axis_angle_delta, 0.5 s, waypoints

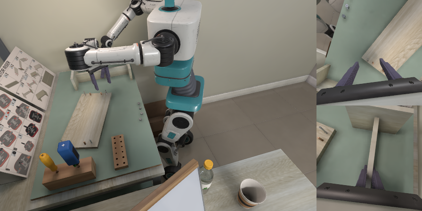R 596 -104 799, 30 17 -94, 50 -87 0, 16. L 468 93 878, 1 0 -100, 46 89 1, 80. Base. Camera -105 863 1534, 20 -69 -69, -97 -25 -4

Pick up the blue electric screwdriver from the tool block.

right position: 0.0 0.0 -0.1; rotation: 0.87 0.50 -0.03 0.3; gripper: 0.0
left position: -1.5 6.1 12.2; rotation: 0.01 -0.07 1.00 36.9
base: 0.0 0.0 0.0
